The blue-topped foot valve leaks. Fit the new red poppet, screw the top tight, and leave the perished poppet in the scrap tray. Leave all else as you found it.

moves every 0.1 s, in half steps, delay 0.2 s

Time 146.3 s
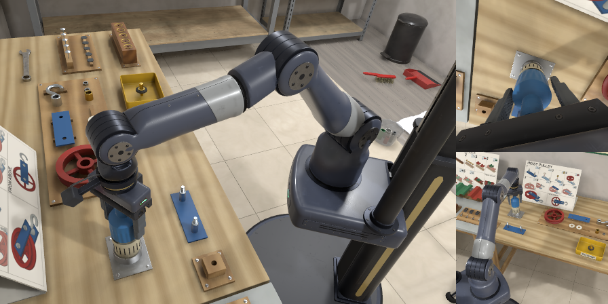C543 R460658362500600500407500536068e532581405

R502498500498390500500
R502498502498390500500
R502498502500390500500
R502498500500390500500
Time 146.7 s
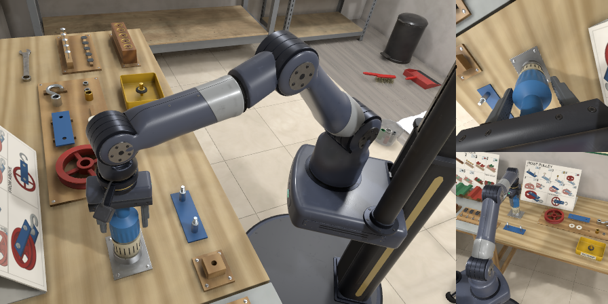C543 R460658362500600499415500447068e532581405

R502498500500390500500
R502498502500392500500
R502498502500390500500
R502498502500390500500
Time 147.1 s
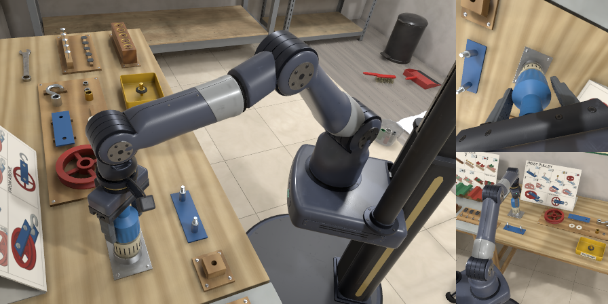C543 R460658362500600500472500404068e532582405

R502498502500388500500
R502498500500390500500
R502498500500390500500
R504498501500390500500
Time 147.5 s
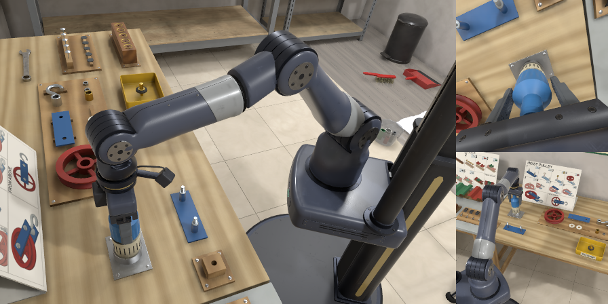C543 R460658363500600500551500414068e531582405

R504498503500392500500
R502498502500390500500
R502498502500390500500
R502498502500392500500
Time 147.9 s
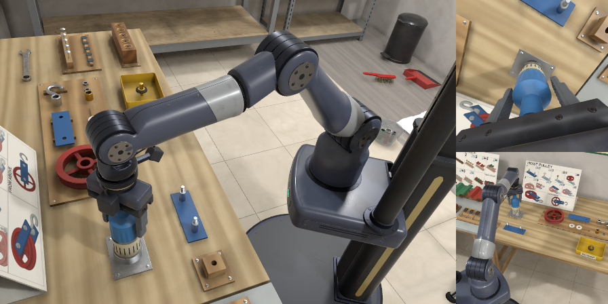C543 R460658362500600500598500480068e532582405

R502498500500390500500
R502498500500390500500
R502498502500392500500
R502498502500390500500
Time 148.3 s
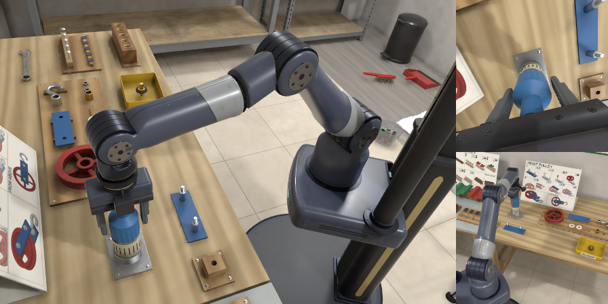C543 R460658362500600500581500559068e531582405

R502498502500390500500
R502498500500394500500
R502498500500410500500
R502498500498428500479
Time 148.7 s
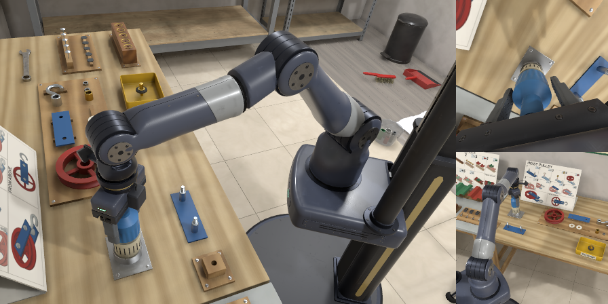C543 R460658363500600501512499599068e532582405

R502498502498456500500
hold
R502498502500522500500
R502498502500556500500
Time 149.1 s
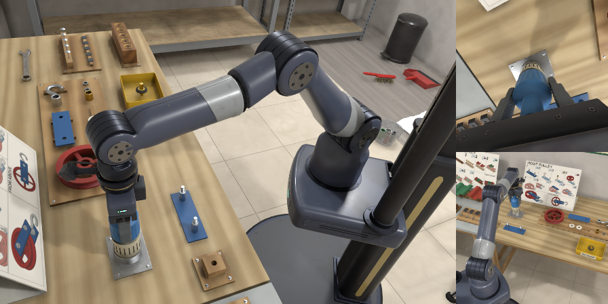C543 R460658362500600500468500595058e532582405

R502498502500582500500
R502498502500600500500
R502498502502610500500
R502498502502612500500
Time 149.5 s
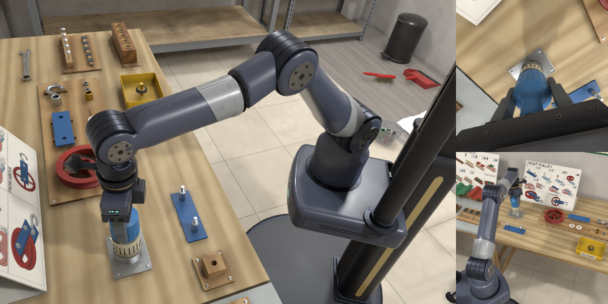C543 R460658362500600500513500599057e532582405

R502498502502610500500
R502498502502608500500
R502498502502610500500
R502498502502610500500
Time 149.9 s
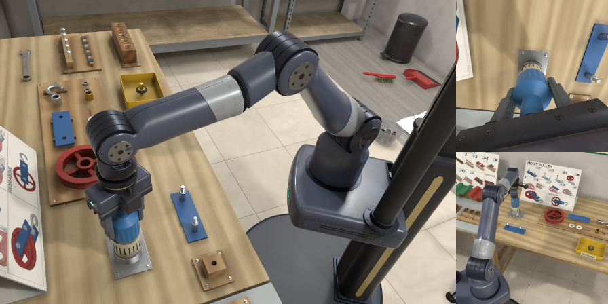C543 R460658362500600500582500557057e532582405

R502498502502612500500
R502498500502610500500
R502498500502610500500
R502498500500610500500
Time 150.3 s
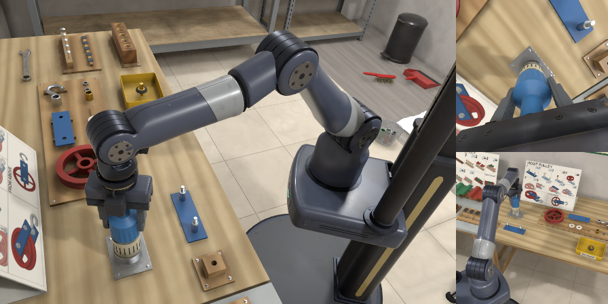C543 R460658362500600500597500477057e532581405

R502498502500612500500
R502498502500612500500
R502498502500610500500
R502498502500610500500
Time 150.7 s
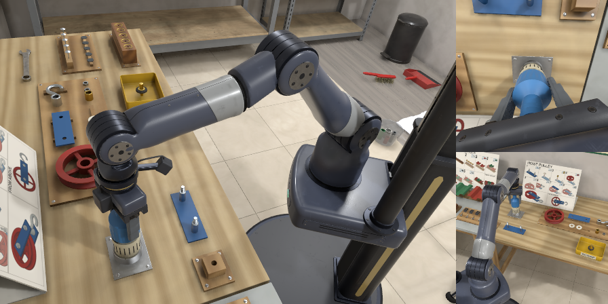C543 R460658362500600500540500408057e532581405

R502498502500612500500
R502498502500610500500
R502498502500612500500
R502498502500610500500
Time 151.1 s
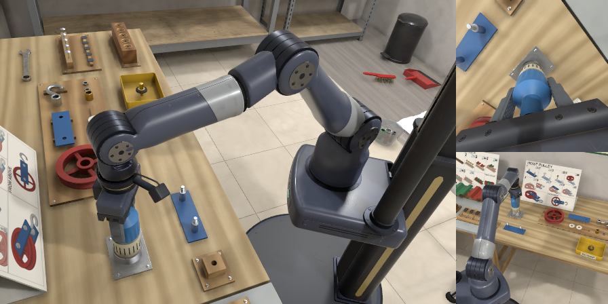C543 R460658362500600500469500405057e532581405

R502498502500610500500
R502498502500610500500
R502498502500612500500
R502498502500610500500
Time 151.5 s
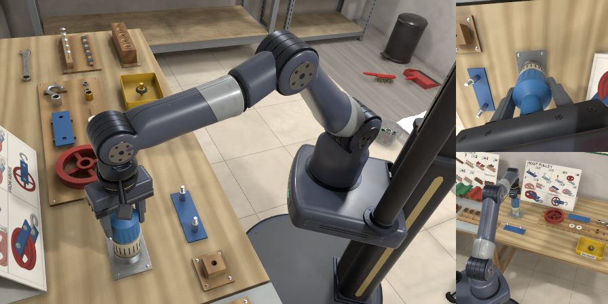C543 R460658362500600500405500469057e532581405

R502498502500608500500
R502498502500608500500
R502498502500592500500
R502498502500570500500
